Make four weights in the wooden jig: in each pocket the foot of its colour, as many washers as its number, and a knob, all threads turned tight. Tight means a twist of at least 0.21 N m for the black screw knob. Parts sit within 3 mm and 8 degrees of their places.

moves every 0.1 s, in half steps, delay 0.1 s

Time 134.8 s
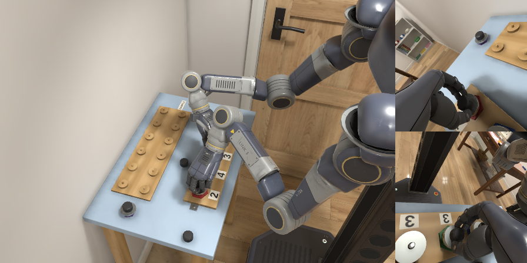C545 R512717451500600500557500418025t515526625i524566626m506566626r490540566l479539559e567679475 L499718411500600500561500579025t515474625i524433626m507434626r490460566l479461559e556690369

R502500500500514500500 L502500501500514500500i499505499m499506498l501500497
R502500500500554500500i499493499r500500497 L502500500500554500500t501490498m500506498r500500497
R504500499500590502500i499493498m500496499r500500497l501501497 L501502498500590500500r500500497l501499497
R504500499500606502500 L503502497502606500500r500500497
R502502500500606500500i499494498r500500497 L503502497500608500500t500491498r500500497l500500498
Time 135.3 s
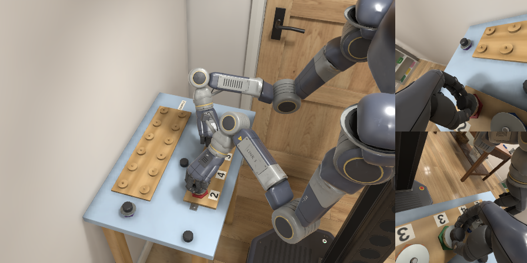C545 R512717451500600500523500403023t514527624i524565626m506566625r491540562l479539556e575685474 L499718411501600500586500552023t516472624i523434625m506435625r490460562l479461556e563693363

R502502500500600500500r500500497l500500498 L502502500500602502500i500505498r500500497l500500498
R502500500500596500500 L502502500500596502500
R502500500500594500500t503511498r499501497l500500498 L501502498500594500500t499491498r500499498l500499498
R502502500500594500500 L501502498502594500500
R502502500500594500500 L502502500502596500500
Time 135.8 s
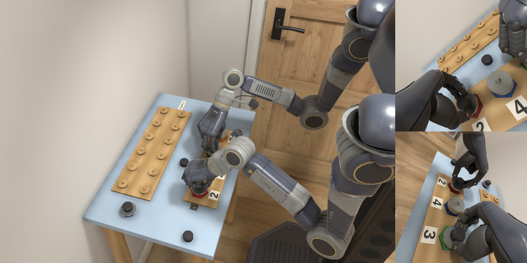C545 R512717451500600500434500425023t513527624i524565625m506565625r491540558l479540553e597694465 L499718411501600499592499460023t516472624i524434625m506435625r491460558l479460553e581695356

R504500499500596500500t503510498r500501499l500501499 L502500500500596500500i499505499r499499499l500499499
R503502497500596500500 L502500500500598500500
R501502498500596500500 L502500500502596500500
R501502498500596500500r500501499l500501500 L502500500502596500500r500499499l500499499
R501502498500598500500 L502500500500598502500
